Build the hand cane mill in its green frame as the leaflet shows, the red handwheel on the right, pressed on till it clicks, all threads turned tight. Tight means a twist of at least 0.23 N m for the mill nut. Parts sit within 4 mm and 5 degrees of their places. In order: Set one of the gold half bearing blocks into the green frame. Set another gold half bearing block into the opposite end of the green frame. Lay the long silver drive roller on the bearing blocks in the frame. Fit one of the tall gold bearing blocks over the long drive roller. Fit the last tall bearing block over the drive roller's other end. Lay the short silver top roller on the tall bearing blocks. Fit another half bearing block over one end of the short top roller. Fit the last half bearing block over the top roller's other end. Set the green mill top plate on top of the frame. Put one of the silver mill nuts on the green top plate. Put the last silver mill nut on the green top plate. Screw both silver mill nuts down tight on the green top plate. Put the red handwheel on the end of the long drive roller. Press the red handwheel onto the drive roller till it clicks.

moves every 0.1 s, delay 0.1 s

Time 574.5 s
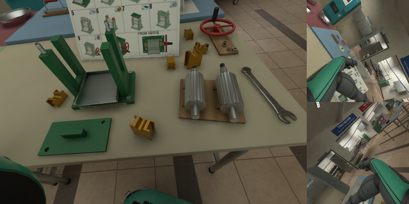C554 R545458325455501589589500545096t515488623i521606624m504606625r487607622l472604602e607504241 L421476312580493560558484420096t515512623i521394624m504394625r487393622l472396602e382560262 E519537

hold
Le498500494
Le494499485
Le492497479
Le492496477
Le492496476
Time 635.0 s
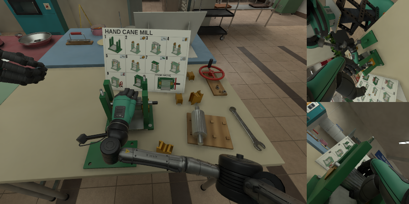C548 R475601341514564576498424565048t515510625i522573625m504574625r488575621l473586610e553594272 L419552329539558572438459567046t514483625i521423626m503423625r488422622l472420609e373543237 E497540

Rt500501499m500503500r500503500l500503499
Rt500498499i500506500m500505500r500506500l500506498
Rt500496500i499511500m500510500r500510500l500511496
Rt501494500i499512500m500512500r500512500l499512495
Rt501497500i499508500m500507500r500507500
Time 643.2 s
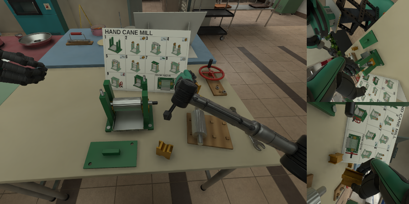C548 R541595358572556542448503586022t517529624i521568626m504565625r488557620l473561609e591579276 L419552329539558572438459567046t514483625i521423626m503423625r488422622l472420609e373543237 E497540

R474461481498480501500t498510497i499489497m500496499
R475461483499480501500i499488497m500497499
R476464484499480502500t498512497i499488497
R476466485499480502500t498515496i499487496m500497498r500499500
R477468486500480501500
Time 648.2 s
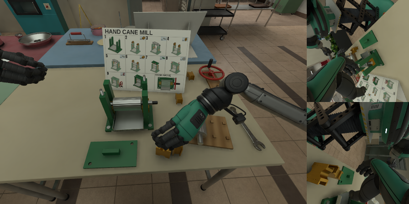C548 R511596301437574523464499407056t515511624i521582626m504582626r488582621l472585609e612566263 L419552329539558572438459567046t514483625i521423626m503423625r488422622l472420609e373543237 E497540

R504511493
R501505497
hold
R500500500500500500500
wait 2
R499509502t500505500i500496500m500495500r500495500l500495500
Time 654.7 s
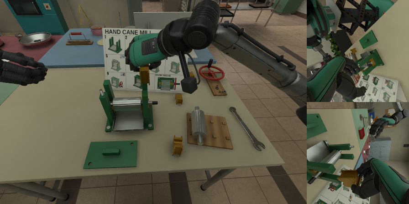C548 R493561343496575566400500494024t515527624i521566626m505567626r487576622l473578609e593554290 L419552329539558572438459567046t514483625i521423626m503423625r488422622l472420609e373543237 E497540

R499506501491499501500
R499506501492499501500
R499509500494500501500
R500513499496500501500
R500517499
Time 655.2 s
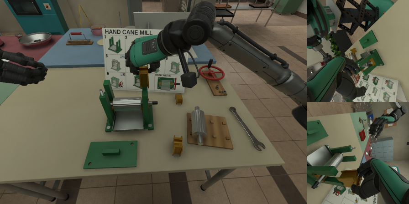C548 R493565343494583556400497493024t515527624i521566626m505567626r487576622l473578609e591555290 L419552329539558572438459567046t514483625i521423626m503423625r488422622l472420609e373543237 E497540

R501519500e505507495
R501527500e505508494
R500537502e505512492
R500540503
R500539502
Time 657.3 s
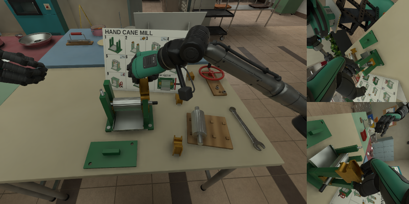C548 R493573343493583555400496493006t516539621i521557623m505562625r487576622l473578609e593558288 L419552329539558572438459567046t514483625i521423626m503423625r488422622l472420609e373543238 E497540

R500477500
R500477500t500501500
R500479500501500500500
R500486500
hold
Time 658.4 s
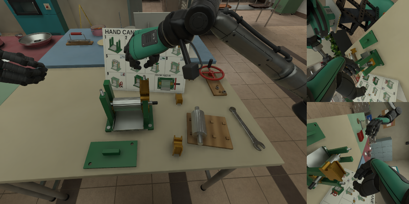C548 R492560343493583556400496493011t515536623i521560625m505563625r487576622l473578609e591553292 L419552329539558572438459567046t514483625i521423626m503423625r488422622l472420609e373543237 E497540

Rt500480501i500517500m500515500r500516500l500513499
Rt500480500i500515500m500517500r500514500l500513497
Rt500480500i500519500m500514501r500517500l500510496
Rt500483500i500520500m500518500r500515500l499513494
Rt500484501i500518501m500519500
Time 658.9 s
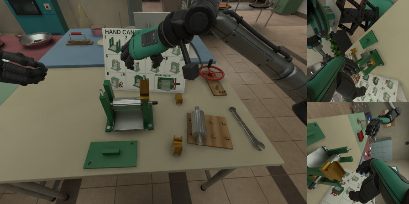C548 R492560343493583556400496493063t515507624i521585625m504585626r487599622l473597606e591553291 L419552329539558572438459567046t514483625i521423626m503423625r488422622l472420609e373543237 E497540

Rt500487500i500516499m500517500r500505499
Rt500491499m500512500
Rt500493498i500505498
Rt500496499
R500499500497500500500t500506501i500494501m500494500r500494500l500496502
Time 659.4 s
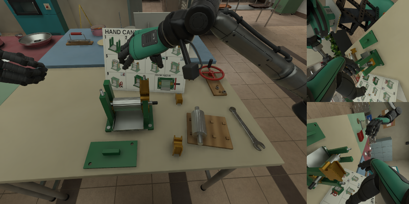C548 R492560343493583556400496493096t515489623i521604625m504606626r487607621l472604602e591553291 L419552329539558572438459567046t514483625i521423626m503423625r488422622l472420609e373543237 E497540

R500498499493500499500t500514501i500490500m500489499r500488500l500492504
R500498499489500499500t500513501i500492500m500489500r500487500l500492504
R500498499486500498500t500509500i500495499m500489500r500487500
R501498500483500498500i500493499m500488500r500487500l501494503
R500497499482500498500t500503498i500490499m500489500r500494500l501490503
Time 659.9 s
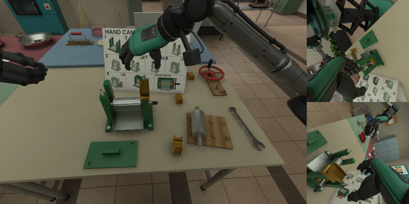C548 R493560342495591542400497494074t515503625i521592626m504592625r487590621l472596607e588551293 L419552329539558572438459567046t514483625i521423626m503423625r488422622l472420609e373543237 E497540

R501498499481500498500t500508500m500495500r500495500l500490502
R500498499481500498500t500504500m500497500
R500498499481500498500t500504500l500498500
R500498499482500498500t500499500i500499501m500499500e486492507
R501499499482500498500t501507500i500495501m500498500
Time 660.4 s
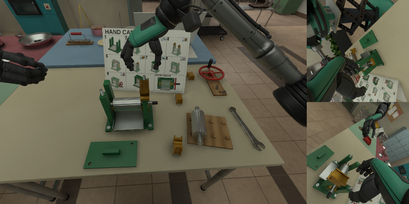C548 R493559340498599510400498495059t515509625i521583625m504583625r487583621l472585609e580548298 L419552329539558572438459567046t514483625i521423626m503423625r488422622l472420609e373543237 E497540

R501499500482500498500t500501500i501500500m500499500
R500499500482500498500t500506500i500497500m500498500
R500499499482500498500t500499500i500503500m500501500
R500499499481500498500
R500500499481500498500i500502500
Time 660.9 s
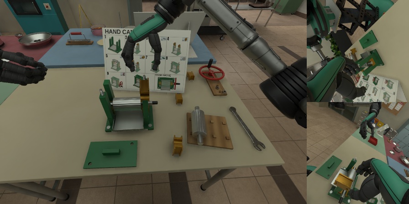C548 R493558339501598479400500495054t515513625i521581626m504582625r487583621l473585609e572545300 L419552329539558572438459567046t514483625i521423626m503423625r488422622l472420609e373543237 E497540

R500500499482500498500
R500500499483500498500
R501500499484500499500
R500500499487500499500
R500500499492500499500
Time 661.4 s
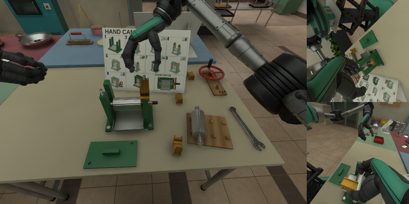C548 R493558337503587450400500495056t515512625i521582626m504583625r487583621l473585609e563544302 L419552329539558572438459567046t514483625i521423626m503423625r488422622l472420609e373543237 E497540

R500500500
hold
R500500500500500500500
hold
R500501500t500503500i500498500m500497500r500497500l500498500
R500510500t500505500i500495500m500495500r500495500l500495500
R500521499r500495500
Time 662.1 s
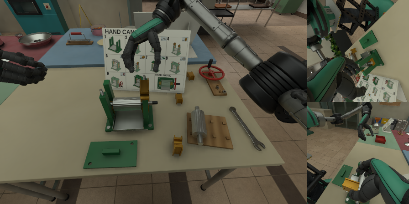C548 R493558337504584446400501495055t515512625i521582626m504582625r487583621l473584609e561544302 L419552329539558572438459567046t514483625i521423626m503423625r488422622l472420609e373543237 E497540

R500528498t500511498i500494499
R500529497500500501500t500501500i500499500e508514497
R500527496
R501523496
R500513497
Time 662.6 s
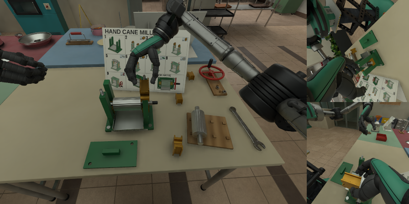C548 R493571336503584446400500495044t515518624i521577625m504578625r487578621l473580609e564550301 L419552329539558572438459567046t514483625i521423626m503423625r488422622l472420609e373543237 E497540

R500505499
hold
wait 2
Rt500505500i500494500m500494500r500495500l500495500
Rt500511500i500488500m500489500r500489500l500489500
Rt500512500i500487500m500488500r500488500l500489500
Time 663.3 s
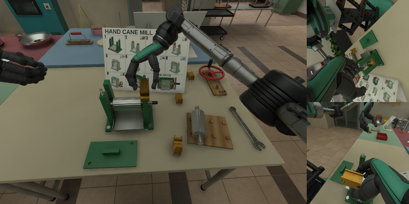C548 R493574335503584446400500495044t515517625i521576626m504577625r487577621l473579609e564552300 L419552329539558572438459567046t514483625i521423626m503423625r488422622l472420609e373543237 E497540

Rt500505499i500496499m500499499r500493500
Rt502521494i500489497m500495498r500494500l500494500
Rt504535485i499481493m500491496
Rt506545477i499474490m500487496
Rt506544476i499473489m500487496
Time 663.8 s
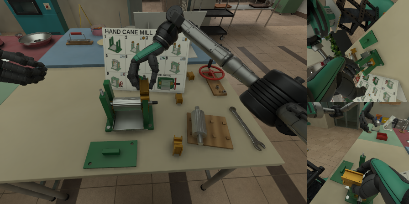C548 R493574335503584446400500495024t515529624i521567625m504568624r487564621l472566609e564552300 L419552329539558572438459567046t514483625i521423626m503423625r488422622l472420609e373543237 E497540

R500493500i500471488m500485495r501493498l500498500
R500482500t505540479i500472489m501486495
R497474499503500500500t504536483i502475491m501487495
R492472498509500501500t502532486i505478493m501489496r501496499
R488475498515500501500t499527489i502481494m500491497r500497499
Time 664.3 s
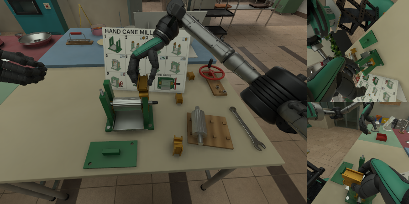C548 R493569335503585447400500495022t518530624i518568625m504567625r487562621l472563609e564550301 L419552329539558572438459567046t514483625i521423626m503423625r488422622l472420609e373543237 E497540

R486478498518500501500t498524491i500483495m500492497
R485482498519500501500t498521493i500485496m501493498r500497499
R485486498520500501500t499519494i500487496m501494498
R485487498520500501500t499518494i500486496e507492500
R485489497520500502500t500518494i499487496m500495498r500497499e507493500
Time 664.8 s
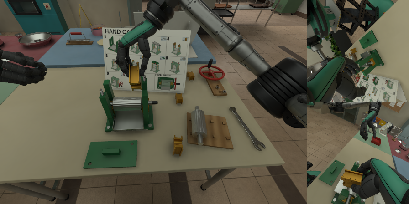C548 R486561336502597475400501495024t515528624i521567626m504567625r487563622l472563609e566546301 L419552329539558572438459567046t514483625i521423626m503423625r488422622l472420609e373543237 E497540

R485490497519500502500t500520494e506494500
R484492497519500502500t501522493i499486496m500494498
R484493497519499501500t501524491i500485495
R485495498520499501500t501525491m500493497r501497499
R485496498520500501500t501526491i499483495m500492497l500499500
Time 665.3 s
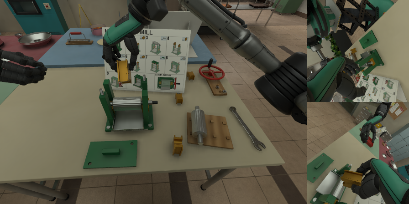C548 R478557336500600509400500494024t515528624i521566625m504567625r487562622l472563609e569543301 L419552329539558572438459567046t514483625i521423626m503423625r488422622l472420609e373543237 E497540

R485498498520501501500t501527491i499483495m500491497
R485499497520500501500
R485500497520500501500
R485502497519500501500t502523492i499483495m501494498
R485503498519500502500t501520494i499486496
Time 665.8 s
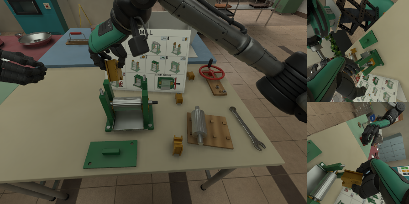C548 R470556337499591542400501495022t515529624i522567626m504565625r488560621l472562609e570543301 L419552329539558572438459567046t514483625i521423626m503423625r488422622l472420609e373543237 E497540

R485505498520499502500t501518495i499487496m501495499
R485507498520499501500t500516495i499488496
R485508498520500501500t500515496m500496499
R485508498519500501500t500514496i499489497
R487508498517500501500t500513497i498488497
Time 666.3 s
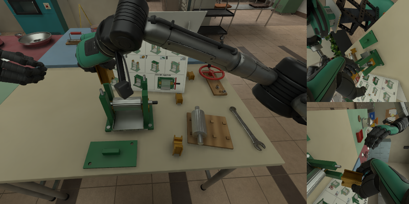C548 R463559338497571570400501495023t515529624i522567626m505565625r488560621l472562609e568546301 L419552329539558572438459567046t514483625i521423626m503423625r488422622l472420609e373543237 E497540

R489506498514499501500
R493504499510500501500t501513496e498502500
Rm500497499e499500500
Rt500512496i500490497m500498499r500501500
R501499499t499512497i500489497
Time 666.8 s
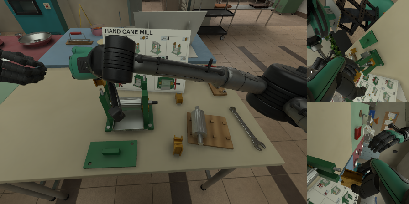C548 R458562338496555583400501495023t516528624i521567626m504564625r488560621l472562609e566548301 L419552329539558572438459567046t514483625i521423626m503423625r488422622l472420609e373543237 E497540

Rt499514496i500488496m500498499
Rt500517495i499487496m500497499
Rt500518495i499486496
R501500500501499501500t500520494m500496499
R501502499504497503500
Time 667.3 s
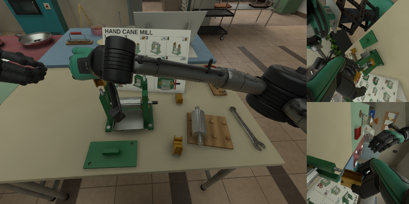C548 R458562338496555583400501495023t516528624i522566626m504564625r488561621l472562609e566549301 L419552329539558572438459567046t514483625i521423626m503423625r488422622l472420609e373543237 E497540

R502505499505496504500t500519494
R502505498506496505500t500517495
R503505498506496505500
R502505498506496505500t500516496i499486496
R502504498505497504500t500515496
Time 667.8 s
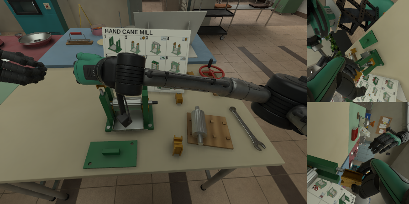C548 R458564338488548587401495489022t516529624i522567626m504565625r488561621l472562609e571553299 L419552329539558572438459567046t514483625i521423626m503423625r488422622l472420609e373543237 E497540

Ri499487496
R500499499t500515496i499488497m500497499
Rt500514496i499489497
Rt500513497
hold
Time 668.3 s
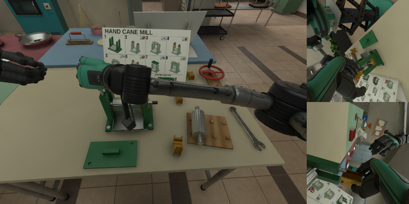C548 R458565338484544589401492486023t515528625i522567626m504564625r488561621l472562609e573556297 L419552329539558572438459567046t514483625i521423626m503423625r488422622l472420609e373543237 E497540

Rt500512497
Rm501498499
R501499499t500510497i499491497m500500499
Rm500501500r500501500
R501501498t502506499i499494499m500499501l500498500
